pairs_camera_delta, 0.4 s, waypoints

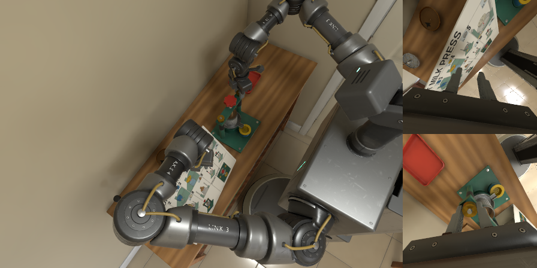R 170 -184 1096, 11 41 91, 47 78 -41, 29. L -5 115 899, 11 40 91, 99 7 -15, 35. Base. Camera 1993, -11 -41 -91

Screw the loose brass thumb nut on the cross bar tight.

R: position x=+0 y=+0 z=+0 rotation rx=+0.7 ry=+1.4 rz=+2.2 grip=-6 | L: position x=+1 y=+0 z=+0 rotation rx=-0.2 ry=+0.3 rz=-0.1 | base forward=+0 left=+0 turn_left=+0.0
